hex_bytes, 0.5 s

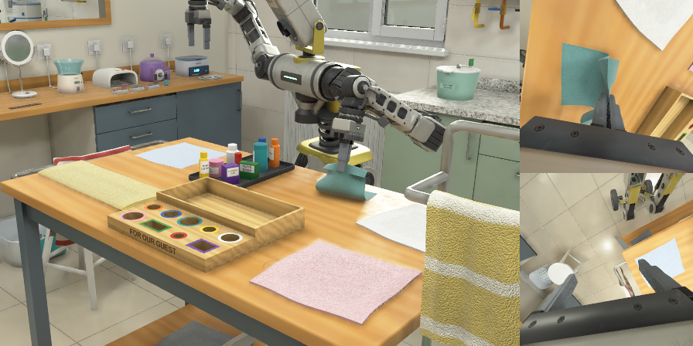R -216 235 2220, 0 100 0, 53 0 -85, 110. L 217 470 1505, -16 96 -24, -51 -29 -81, 3. Base. Camera 553, 0 31 95, 100 -1 0

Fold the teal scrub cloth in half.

8008008008008008000007F96898626C7800801FFF800800800
